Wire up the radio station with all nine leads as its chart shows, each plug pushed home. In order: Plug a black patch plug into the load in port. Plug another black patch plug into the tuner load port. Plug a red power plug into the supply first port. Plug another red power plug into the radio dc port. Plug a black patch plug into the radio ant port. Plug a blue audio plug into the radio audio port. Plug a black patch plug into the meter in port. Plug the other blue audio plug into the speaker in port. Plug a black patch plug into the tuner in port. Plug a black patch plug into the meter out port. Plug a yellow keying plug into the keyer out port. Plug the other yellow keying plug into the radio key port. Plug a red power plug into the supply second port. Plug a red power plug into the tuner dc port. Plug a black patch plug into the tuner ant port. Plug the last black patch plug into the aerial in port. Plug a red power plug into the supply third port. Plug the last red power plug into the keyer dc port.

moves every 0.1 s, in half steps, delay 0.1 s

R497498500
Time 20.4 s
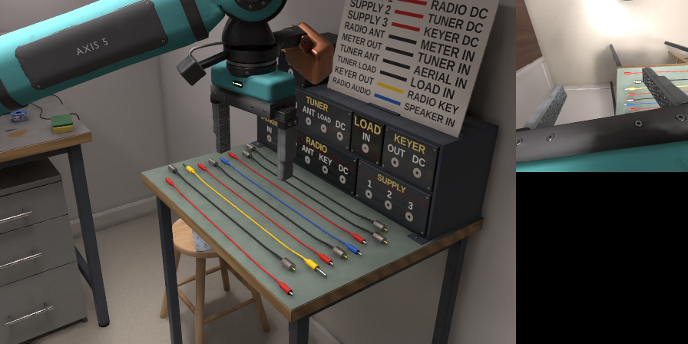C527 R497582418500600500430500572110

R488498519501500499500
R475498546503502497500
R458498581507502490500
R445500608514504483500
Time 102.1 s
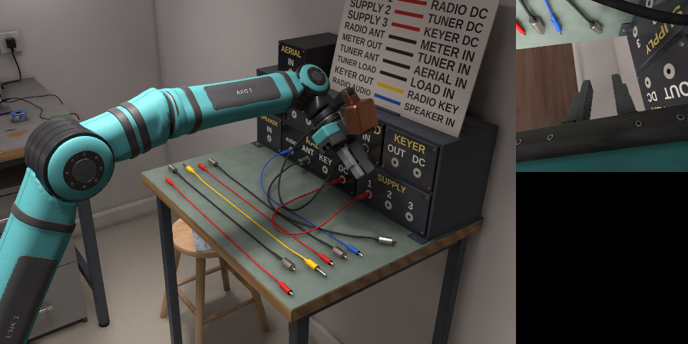C527 R558636514553567448570500571026

R526508469500464500500
R533512462501458501500
R535516461501454502500
R538528460501452502500
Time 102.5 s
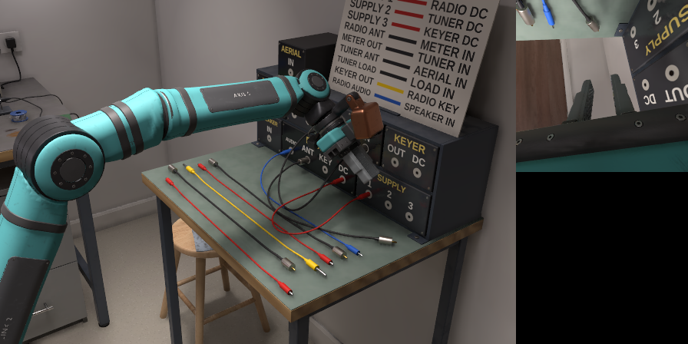C527 R561637511560567457558500581026

R531550466501458502500
R524578473501466502500
R513602485
R507618491502488499500
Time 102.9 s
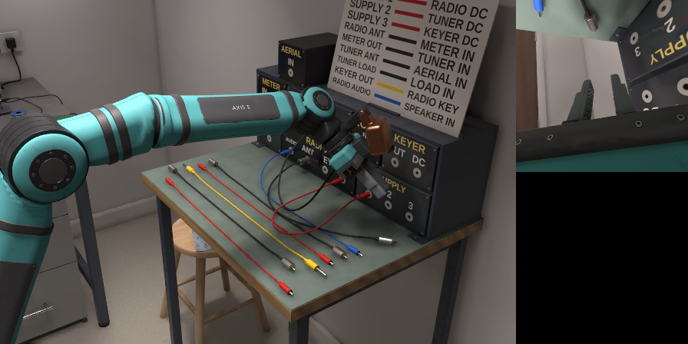C527 R567644505568568471538501592026

R504618494
R505612496
R508590497
R508568497
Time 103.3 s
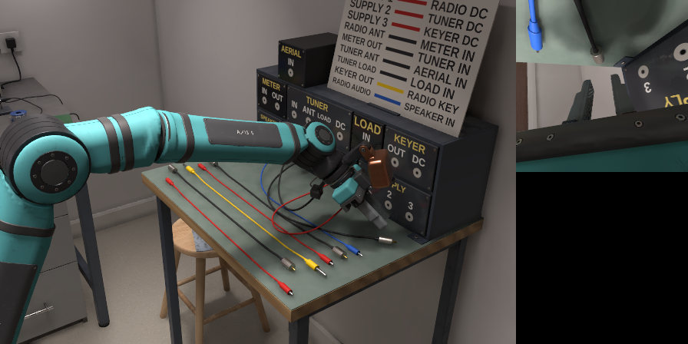C527 R569662504569568475534500594026

R505540496
hold
hold
hold
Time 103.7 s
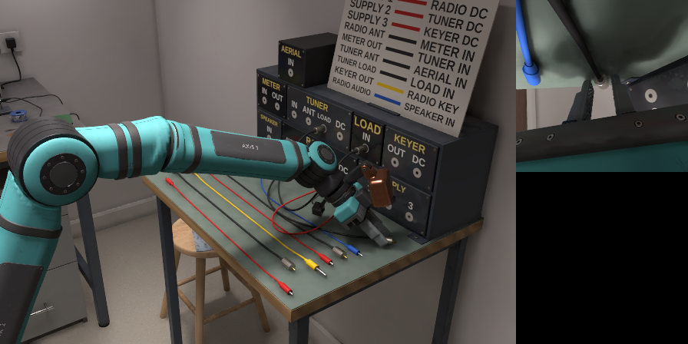C527 R570671503569568476533500594026

hold
R498496501500500500473
hold
hold
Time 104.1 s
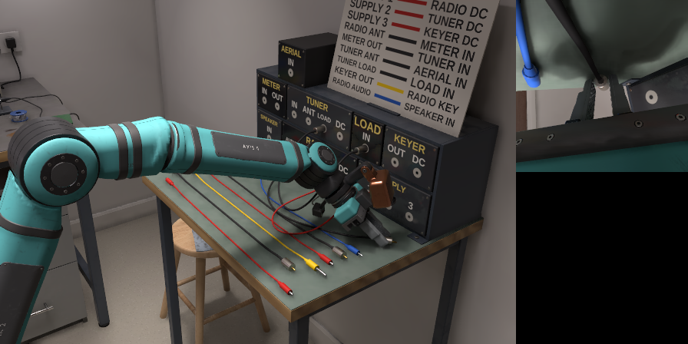C527 R570671503569568476533500594017

hold
R497492499
R497466499
R497432499
R496394499
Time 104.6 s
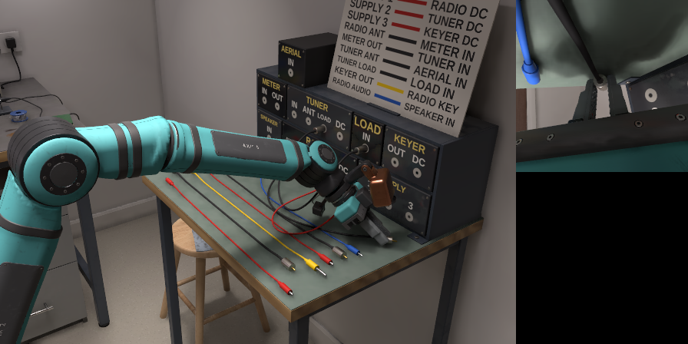C527 R570670503569568476534500594016

R492370501
R475364500500498500500
R450372503500494500500
R416404502500490500500
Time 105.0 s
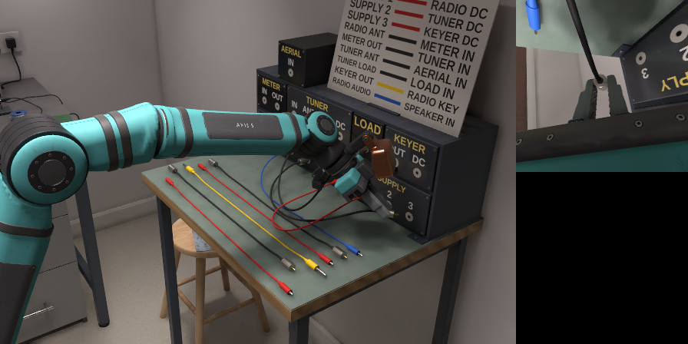C527 R569651503569568476533500594016

R385436504499484498500
R364466503500482500500
R355482505500480500500
R350488506501480502500
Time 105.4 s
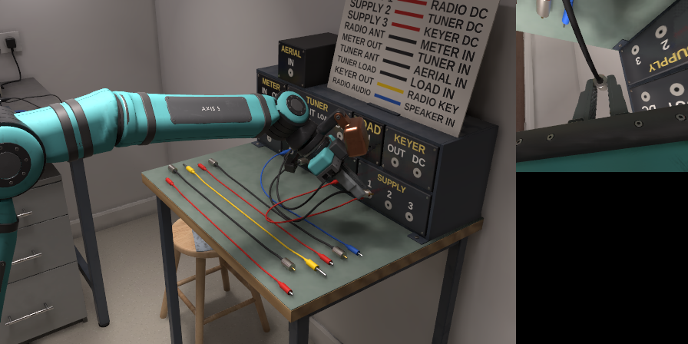C527 R552641504571568481526500597016

R350492511500480500500
R350490517500480502500
R352492526500480502500
R357490540500480502500
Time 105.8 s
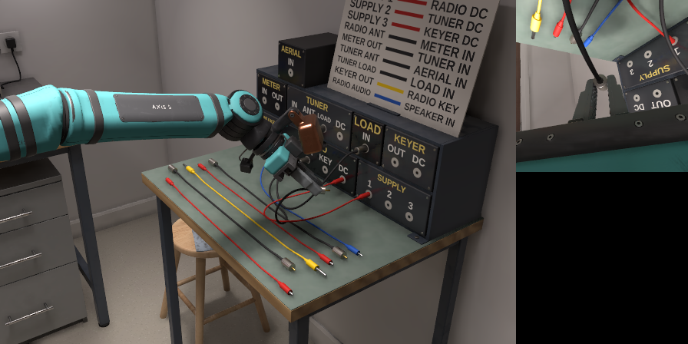C527 R529640506573568489515500599016

R360492551500480500500
R366490565500480500500
R372492577500480502500
R381490589500480502500
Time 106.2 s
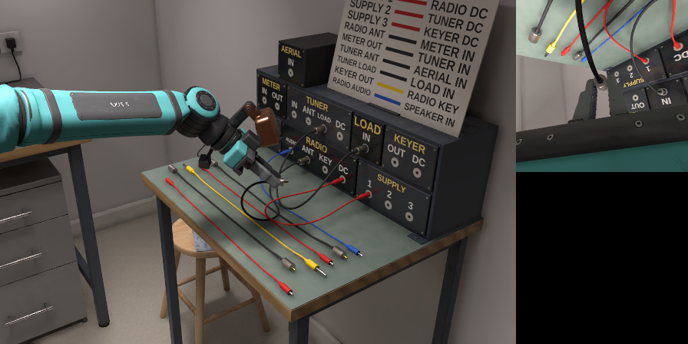C527 R508639514574567497504500600016

R389490599500480502500
R398490610500480500500
R405490618500480500500
R412490624502478500500
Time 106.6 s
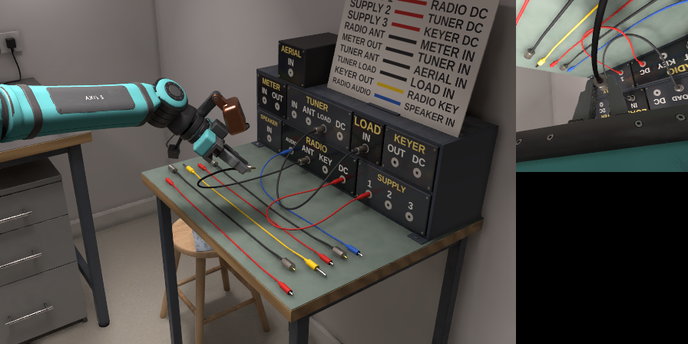C527 R491638529573568504494501600016

R414490626502478500500
R419490628502478500500
R422490631500480500500
R432490635500480502500
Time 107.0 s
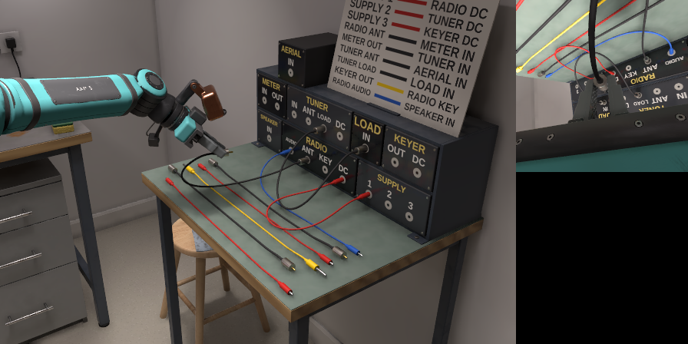C527 R477637549573568512483500599016

R441492638500480502500
R457490642502478500500
R473490646502478500500
R493490647502478501500
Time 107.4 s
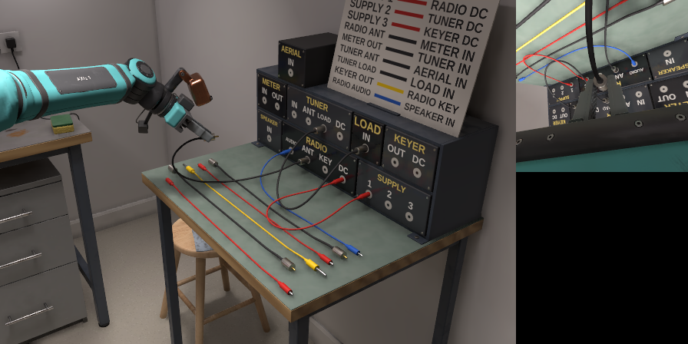C527 R469636571570568520472501596016

R512490646502480501500
R532492644502480501500
R547494639503480499500
R563494634501478498500
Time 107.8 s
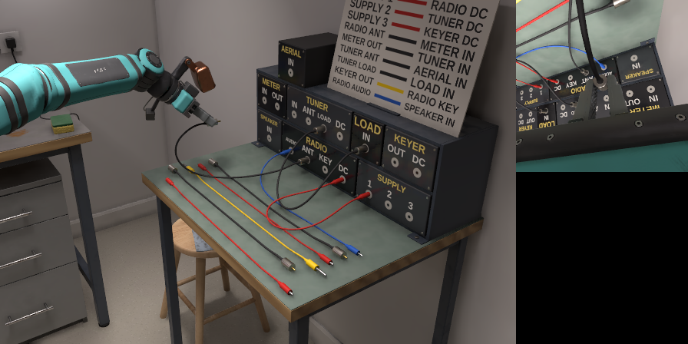C527 R470635594568569527462500593016

R574496629501478498500
R580496624501480498500
R583498621503480499500
R585500613503482499500
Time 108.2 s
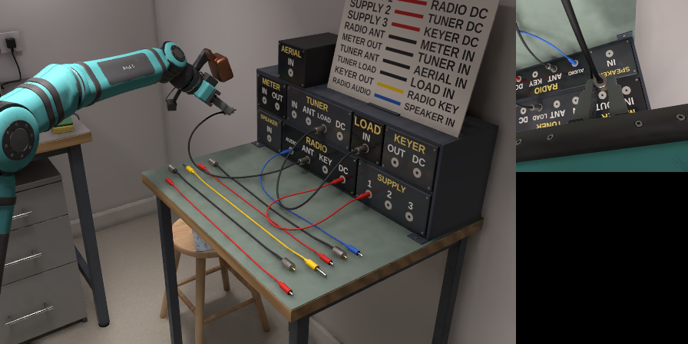C527 R481635614564569534452501588016

R585502602503484499500
R577504583
R565504559501494498500
R542502534
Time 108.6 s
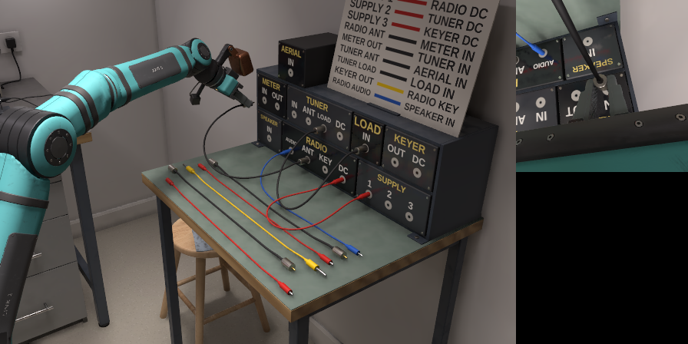C527 R494636630561568539446500584016

hold
hold
hold
hold
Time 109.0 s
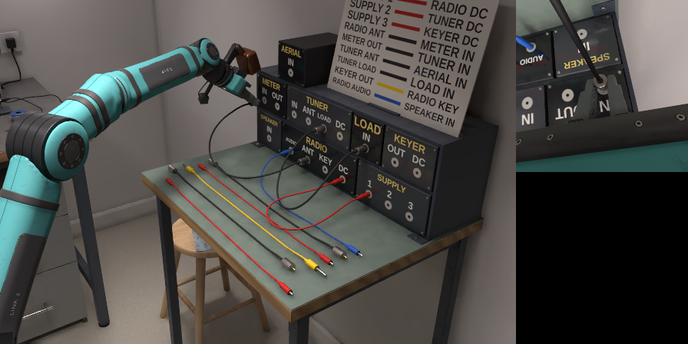C527 R498636633561568540445501583016

R501498498
hold
R506496499
R512496501502500501500
R515496503
R516496505
